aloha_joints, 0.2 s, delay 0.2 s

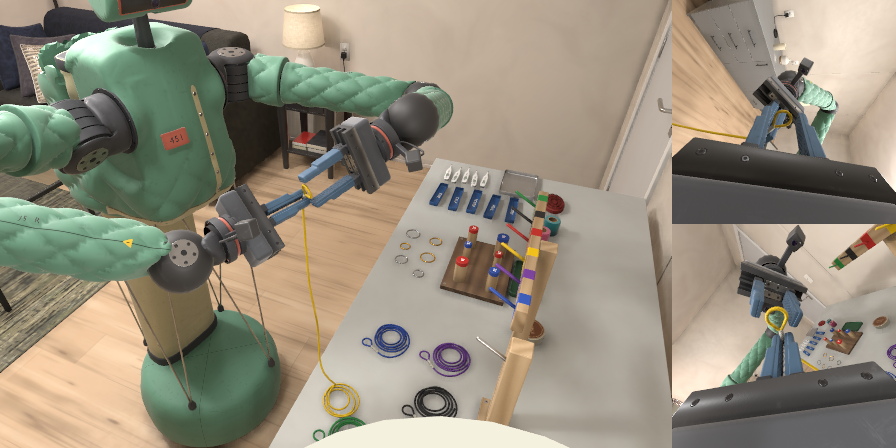R joints -37 119 29 121 48 39 -90, 686 -210 1291, 24 97 6, 76 -15 -63, 5. L joints 86 23 -69 96 136 -50 26, 714 -210 1324, -30 -91 -27, -36 -16 92, 34. Torso joints 699. Camera 1105 -703 1713, -47 66 -59, 82 58 0
[1.497, 0.399, -1.210, 1.671, 2.369, -0.873, 0.449, 0.31, -0.639, 2.068, 0.514, 2.109, 0.834, 0.684, -1.563, 0.04, 0.699]

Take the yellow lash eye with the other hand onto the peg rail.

[1.516, 0.467, -1.183, 1.683, 2.420, -0.927, 0.437, 0.31, -0.648, 2.101, 0.523, 2.099, 0.865, 0.626, -1.594, 0.00, 0.700]
